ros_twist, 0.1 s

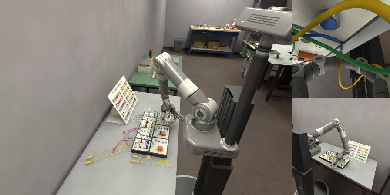R 232 -258 926, -28 58 -77, -90 -44 -1, 4, tips 0 -17 158, 30 125 157, 0 11 161, -30 125 157. Base. Camera 303 886 1844, 10 -85 -51, -99 -13 2

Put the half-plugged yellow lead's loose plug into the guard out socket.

twist: {linear: {x: 0.058, y: 0.063, z: 0.009}, angular: {x: 0.00, y: 0.00, z: 0.00}}
gripper: {position: 0.000}
thumb: {thumb_x: 0.000, thumb_y: 0.000, thumb_z: 0.000}
index: {index_x: 0.000, index_y: 0.000, index_z: 0.000}
middle: {middle_x: 0.000, middle_y: 0.000, middle_z: 0.000}
ring: {ring_x: 0.000, ring_y: 0.000, ring_z: 0.000}
cmd_vel: {linear: {x: 0.000, y: 0.000}, angular: {z: 0.00}}
